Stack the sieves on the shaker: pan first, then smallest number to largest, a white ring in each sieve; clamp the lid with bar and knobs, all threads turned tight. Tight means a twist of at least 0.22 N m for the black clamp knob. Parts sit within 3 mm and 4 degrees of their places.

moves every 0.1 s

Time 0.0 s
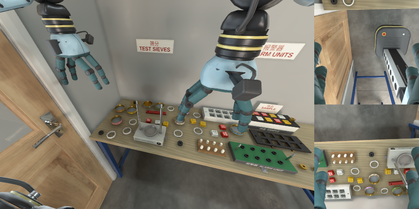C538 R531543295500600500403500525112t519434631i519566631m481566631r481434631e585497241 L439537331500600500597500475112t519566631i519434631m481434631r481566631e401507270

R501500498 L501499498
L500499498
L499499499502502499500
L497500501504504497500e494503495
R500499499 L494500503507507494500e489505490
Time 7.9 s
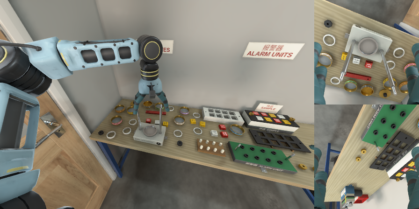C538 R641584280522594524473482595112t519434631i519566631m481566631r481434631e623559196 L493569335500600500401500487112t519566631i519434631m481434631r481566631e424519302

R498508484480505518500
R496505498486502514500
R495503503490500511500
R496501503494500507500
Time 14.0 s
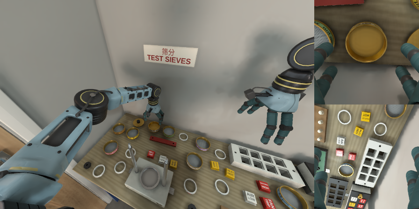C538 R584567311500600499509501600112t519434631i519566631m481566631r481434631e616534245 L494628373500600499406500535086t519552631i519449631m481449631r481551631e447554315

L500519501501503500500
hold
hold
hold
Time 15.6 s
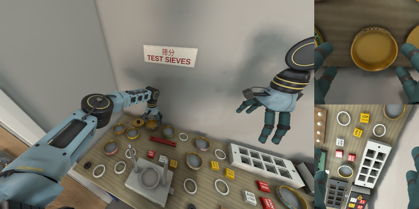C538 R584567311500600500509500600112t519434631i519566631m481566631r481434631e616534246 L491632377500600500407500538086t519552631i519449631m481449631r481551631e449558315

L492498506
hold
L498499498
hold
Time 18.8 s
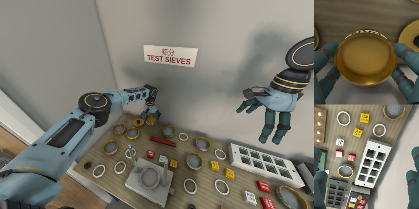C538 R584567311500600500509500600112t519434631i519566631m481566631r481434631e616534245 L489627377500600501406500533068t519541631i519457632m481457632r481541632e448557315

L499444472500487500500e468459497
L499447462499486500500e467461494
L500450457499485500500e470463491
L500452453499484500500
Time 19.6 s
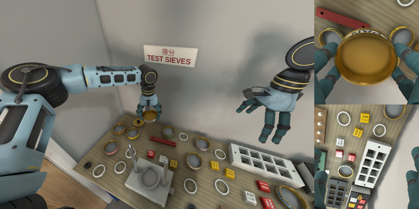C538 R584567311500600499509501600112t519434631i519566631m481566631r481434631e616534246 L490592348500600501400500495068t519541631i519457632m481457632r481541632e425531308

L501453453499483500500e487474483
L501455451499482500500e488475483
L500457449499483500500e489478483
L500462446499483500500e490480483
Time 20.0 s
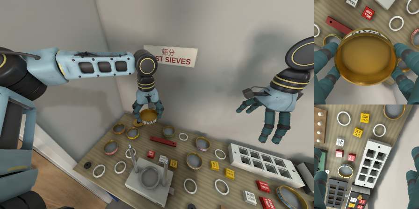C538 R584567312500600499509501600112t519434631i519566631m481566631r481434631e616534246 L490576331500600502403500474068t519541631i519457632m481457632r481541632e420522302

L501468443499484500500e491482483
L501475440499484500500e492483483
L501481439499485500500e493484483
L501488442498487500500e495486485
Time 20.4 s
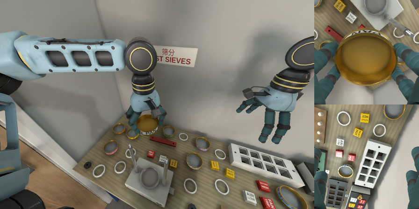C538 R584567312500600499509501600112t519434631i519566631m481566631r481434631e616534246 L491568310500600502410501456068t519541631i519457632m481457632r481541632e416515295

L500493448498489500500
L500497457498491500500
L500499465499493500500
L500500478
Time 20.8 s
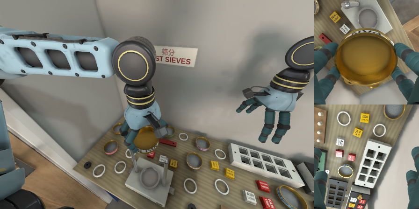C538 R584567312500600499509501600112t519434631i519566631m481566631r481434631e616534246 L491567296500600501415500447068t519541631i519457632m481457632r481541632e415512291

L500499489499498500500
hold
hold
hold
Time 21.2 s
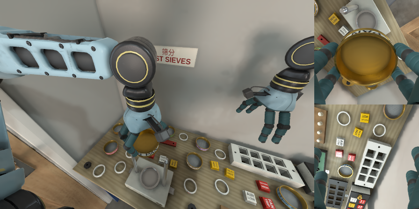C538 R584567312500600500509500600112t519434631i519566631m481566631r481434631e616534246 L491567294499600500416500446068t519541631i519457632m481457632r481541632e415511291

L499513499
L498528499e500505505
L498544499e501509509
L498553499499500499500e503511512
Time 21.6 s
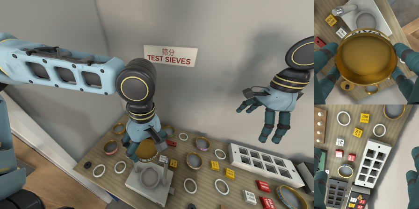C538 R584567312500600500509500600112t519434631i519566631m481566631r481434631e616534246 L491578295499600500416499446068t519541631i519457632m481457632r481541632e415513292

L499559498e507513516
L499562498e511514518
L499563498e515515519
L499562498e518516519
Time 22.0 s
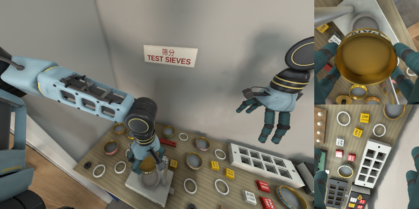C538 R584567312500600500509500600112t519434631i519566631m481566631r481434631e616534246 L491601294500600499416499446068t519541631i519457632m481457632r481541632e419518298

L499559498e520516519
L499554499e521516518
L499547499
L499540499
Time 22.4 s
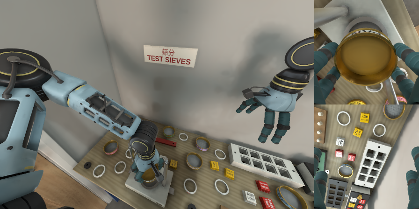C538 R584567312500600500509500600112t519434631i519566631m481566631r481434631e616534246 L491620294500600499416499446068t519541631i519457632m481457632r481541632e426524305

L499532499
L499525499e509516509
L499515499e504513506
hold
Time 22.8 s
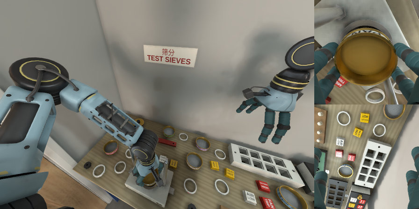C538 R584567312500600500509500600112t519434631i519566631m481566631r481434631e616534246 L491628294500600499416499446068t519541631i519457632m481457632r481541632e430529308

hold
hold
L500501500
L501504500
L501507500
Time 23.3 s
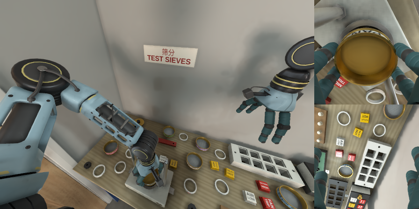C538 R584567312500600500509500600112t519434631i519566631m481566631r481434631e616534246 L491629294500600499416500446068t519541631i519457632m481457632r481541632e430530309

L500509500e502511504
L499508500e499514504
L499506500e496514504
Le497511503
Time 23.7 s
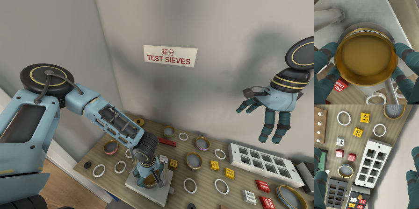C538 R584567312500600500509500600112t519434631i519566631m481566631r481434631e616534247 L491631295500600499416500446068t519541631i519457632m481457631r481541632e430533311

L499503501
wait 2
Lt499492500i501513499m501512499r501489499
Lt500497500i500504500m500504500r500496500
Lt500501500i500499500m500499500r500501500
Lt500503500i500497500m500497500r500503500
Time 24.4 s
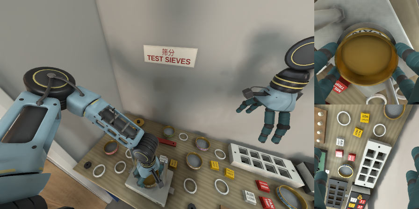C538 R584567312500600500509500600112t519434631i519566631m481566631r481434631e616534246 L491632294500600499416500446070t519543631i519456631m481457631r481543631e429535311

Lt500505500i500495500m500495500r500505500
Lt500508500i500491500m500492500r500508500
Lt499508500i500493500m500494500r500506500
Lt499504500i500497500
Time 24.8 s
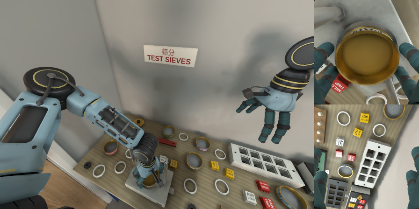C538 R584567312500600500509500600112t519434631i519566631m481566631r481434631e616534246 L491632295500600499416500446085t519551631i519449632m481450631r481549632e430535311

L499498499t499500500
L499490499
L499480499t500499500
L499474499
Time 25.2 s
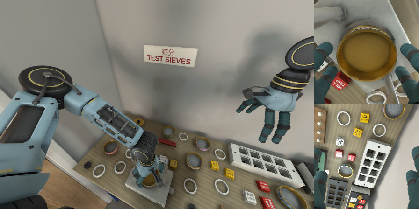C538 R584567312500600500509500600112t519434631i519566631m481566631r481434631e616534246 L491629294500600499416500446086t518551631i519449632m481449631r481550632e428533310

L500474499
L500483499
hold
L499498500
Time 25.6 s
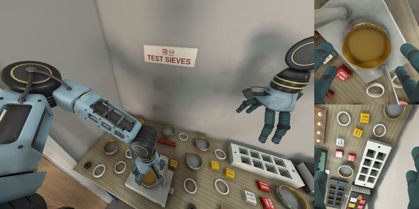C538 R584567312500600500509500600112t519434631i519566631m481566631r481434631e616534246 L491622295500600499416500446086t518551631i519449632m481449631r481550632e426530308

hold
hold
hold
hold
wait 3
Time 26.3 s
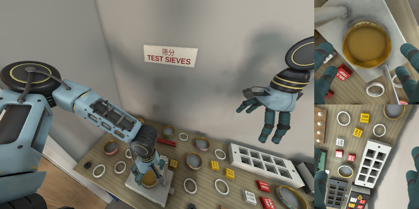C538 R584567312500600500509500600112t519434631i519566631m481566631r481434631e616534246 L491622295500600499416500446086t518551631i519449632m481449631r481550632e425530308

L500486499m500499500r500501500
L500471499
L500455499e486481486
L499445499
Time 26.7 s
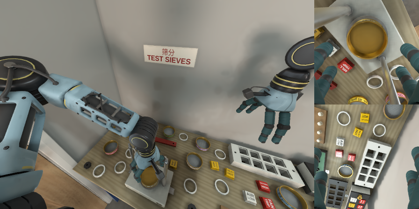C538 R584567312500600500509500600112t519434631i519566631m481566631r481434631e616534246 L491611295500600500416500446086t518551631i519449632m481449632r481551632e422527305

L499438499
L499435499
L499434499e488482482
L499434501e491482483
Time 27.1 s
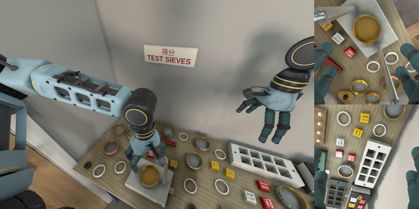C538 R584567312500600499509500600112t519434631i519566631m481566631r481434631e616534246 L491588295501600500416500446086t518551631i519449632m481449632r481551632e416520299

L495437509500498501500e491486484
L490443520500496501500e489493488
L482459536500490500500e486502492
L475477549500486500500e485508496
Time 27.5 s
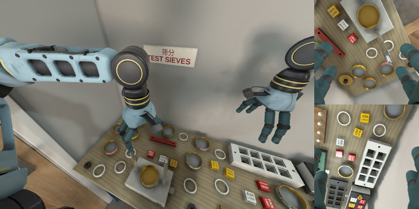C538 R584567312500600500509500600112t519434631i519566631m481566631r481434631e616534246 L487570304501600500420500440086t518551631i519449632m481449631r481551632e412517294

L471491557500482500500e486511499
L470497560500480501500
L470499560501478501500
L470500560501477501500
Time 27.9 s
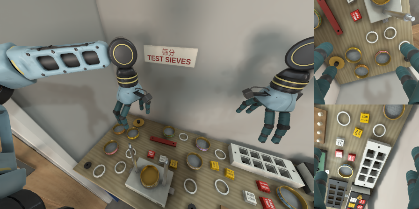C538 R584567312500600500509500600112t519434631i519566631m481566631r481434631e616534246 L477569325501600499437499422086t518551631i519449632m481449631r481551632e407521294

L470501559502477501500
L470502559502477501500e506504507
L471508557501476501500e508504508
L472516554501476501500e510506511
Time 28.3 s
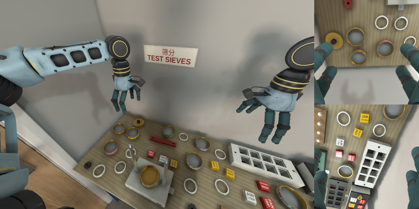C538 R584567312500600500509500600112t519434631i519566631m481566631r481434631e616534246 L467570346501600498462499408086t518551631i519449632m481449631r481551632e408524296

L476530547501476501500e509510512
L480542538502477501500
L487554525502477501500
L492561514502477501500
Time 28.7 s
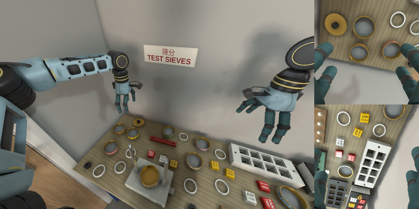C538 R584567311500600500509500600112t519434631i519566631m481566631r481434631e616534246 L461586358500600499489499401086t518551631i519449632m481449631r481551632e410528300

L496565506501477501500e498526510
L498566501501477500500
L499567499501478500500
L500566499501479500500e501529509
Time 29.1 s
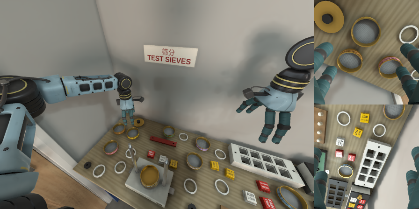C538 R584567311500600500509500600112t519434631i519566631m481566631r481434631e616534246 L460609360499600499517499402086t518551631i519449632m481449631r481551632e410537303

L500561498501482500500
L500555498501484500500
L500545498501487500500
L499535499501490500500
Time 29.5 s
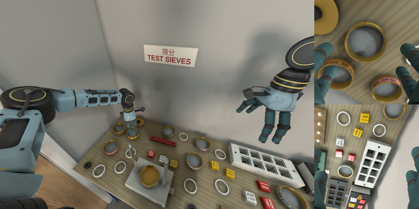C538 R584567311500600500509500600112t519434631i519566631m481566631r481434631e616534246 L460628359499600499536500407086t518551631i519449632m481449631r481551632e411546306

L499521499
hold
L500502499
hold
hold
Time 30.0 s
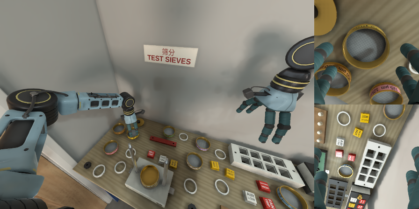C538 R584567311500600500509500600112t519434631i519566631m481566631r481434631e616534246 L460632360499600500539500408086t518551631i519449632m481449631r481551632e412548307

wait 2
L499509499500500499500
L498518499
L497523499
L498522499
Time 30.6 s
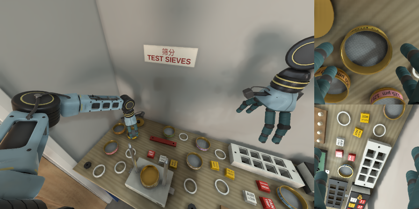C538 R584567311500600500509500600112t519434631i519566631m481566631r481434631e616534246 L459637360500600500539500408086t518551631i519449632m481449631r481551632e412551308

L499518499
L499514498
L500508499
hold
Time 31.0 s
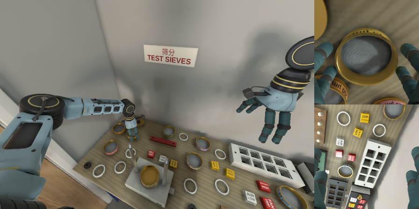C538 R584567311500600500509500600112t519434631i519566631m481566631r481434631e616534246 L459643359500600500539500408086t518551631i519449632m481449631r481551632e413553308

hold
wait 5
L500498498
hold
L500499499
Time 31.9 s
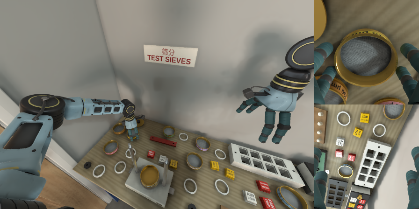C538 R584567311500600500509500600112t519434631i519566631m481566631r481434631e616534246 L459643359500600500539500408086t518551631i519449632m481449631r481551632e413553308

hold
hold
Lt500490500i500511499m500511499r500490499
Lt500496500i500504500m500504500r500496500
Lt500496500
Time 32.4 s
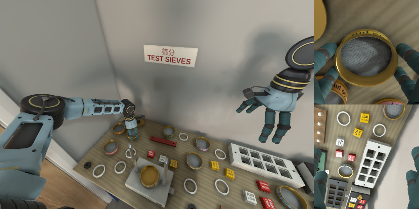C538 R584567311500600500509500600112t519434631i519566631m481566631r481434631e616534246 L459643359500600500539500408072t518543631i519455631m481455631r481545631e413553308

Lt500495500i500505500m500505500r500495500
Li500504500m500504500r500496500
Lt500496500
hold
Lt500494500i500510500m500510500r500491500
Lt500489499i500517499m500517499r500484499
Lt500488499i500518499m500518499r500482499
L500492499
L500479499r500484499
L500463499500502500500m500516499r500485499
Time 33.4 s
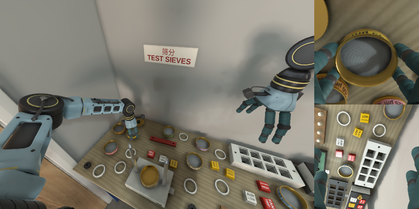C538 R584567311500600499509500600112t519434631i519566631m481566631r481434631e616534246 L459640359500600500538500408068t518541631i519457631m481457631r481542631e413552308

L500451499500507500500t500490500i500516499r500486499
L500443498500512500500t500491500i500515499m500515499
L500438499500515500500e494477493
L499436499500518500500
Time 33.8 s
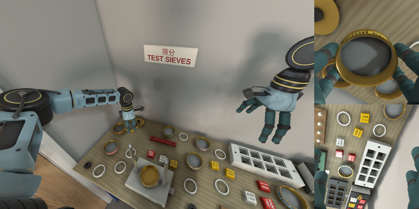C538 R584567311500600499509500600112t519434631i519566631m481566631r481434631e616534246 L459622359500600500527500404068t519541631i519457631m481457631r481542631e409546305

L500434499500519500500t500490499i500516499m500516499r500485499
L500434499499521500500
L500434499499521501500
L501435496499522501500e505479496
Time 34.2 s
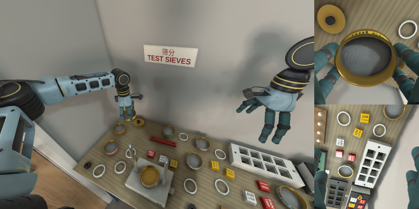C538 R584567311500600499509500600112t519434631i519566631m481566631r481434631e616534246 L459598359501600500503500400067t519541631i519457631m481457631r481542631e407539302

L504437491500522501500e506478496
L508441482500522500500t500491500i500515499m500515499r500487499e504478494
L513447472500523500500
L519457462500523500500
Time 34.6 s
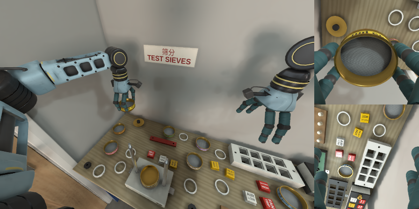C538 R584567311500600499509501600112t519434631i519566631m481566631r481434631e616534246 L462577354501600501476501403068t519541631i519457631m481457631r481542631e408531300

L523469453499523501500
L526481447499522501500
L527490443499522500500t499490499i500516499m500516499r500485499
L528496441499522500500e499493496
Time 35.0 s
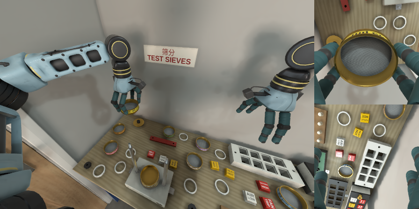C538 R584567312500600499509501600112t519434631i519566631m481566631r481434631e616534246 L471569337500600501450500414068t519541631i519457631m481457631r481542631e406528297

L528499440499522500500e503491497
L529500440499521500500
L529500440499520499500
L529501440499519499500t500491500i501515499m501515499r501487499
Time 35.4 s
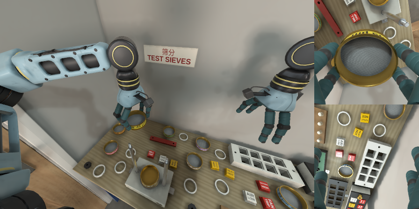C538 R584567312500600499509501600112t519434631i519566631m481566631r481434631e616534246 L481569316500600501429501430068t518541631i519457631m481457631r481542631e408525297

L528505441498519500500
L525516447498515500500e519490506
L520533458498510500500
L513548472t500490500r501485499
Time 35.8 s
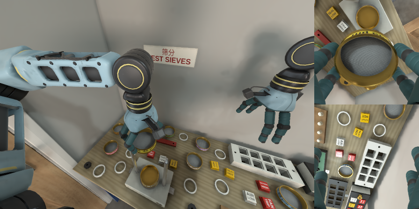C538 R584567312500600500509500600112t519434631i519566631m481566631r481434631e616534246 L490574298499600501417500444068t519541631i519457631m481457631r481542631e414522299

L506558485
L501562494i501516499m501516499e506518514
L500564497e507519514
L499561498500500499500e509519513
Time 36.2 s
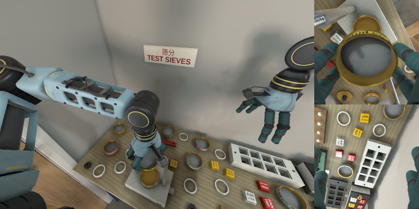C538 R584567312500600500509500600112t519434631i519566631m481566631r481434631e616534246 L492596294499600500416499445068t519541631i519457631m481457631r481542631e417527303

L500556497t500489499i501517499m501517499r501484499
L499550498i501517499m501517499r501484499
L500543498i501517499m501517499r501484499
L499536499i501517499m501517499r501484499
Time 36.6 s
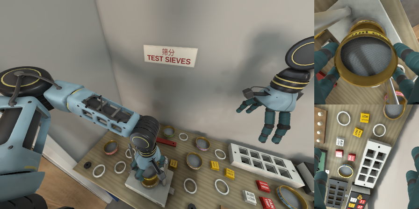C538 R584567312500600500509500600112t519434631i519566631m481566631r481434631e616534246 L492614294499600500416499445067t519541631i519457631m481457631r481542631e421534308

L499530499
L499521499t499491499i501515499m501516499r501486499
Li501515499m501515499r501486499
Li501515499m501515499r501486499
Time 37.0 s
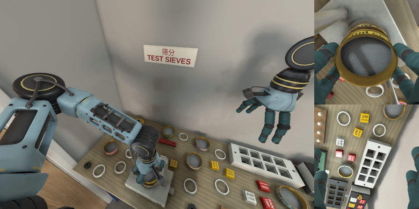C538 R584567312500600500509500600112t519434631i519566631m481566631r481434631e616534246 L492623294500600500416499445068t518541631i519457631m481457631r481542631e423538310

Lt500491500i501515499m501515499r501487499
Li501514499m501514499r501487499
hold
L500503499
L500508498i501515499m501515499r501486499e504501502
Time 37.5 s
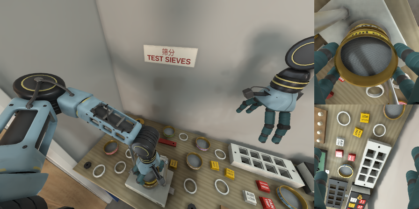C538 R584567312500600500509500600112t519434631i519566631m481566631r481434631e616534246 L492623294500600500416500445068t519541631i519457631m481457631r481542631e423538310

L499511498e505502502
L499510498t500490500i501516499m501516499r501485499
L499507499
hold
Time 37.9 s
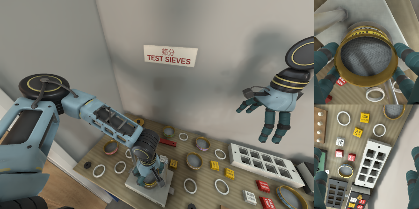C538 R584567312500600500509500600112t519434631i519566631m481566631r481434631e616534246 L492627294500600500416500445068t519541631i519457631m481457631r481542631e425539311

hold
Lt499489499i501517499m501517499r501484499
hold
Li501517499m501517499r501484499
Lt500495500i501508500m501509500r501492500
Lt501500500i500501500m500501500r500501500
Lt500502500i500498500m500498500r500502500
Lt500504500i500496500m500496500r500504500
Lt500509500i500492500m500492500r500507500
Li500492500m500492500r500508500
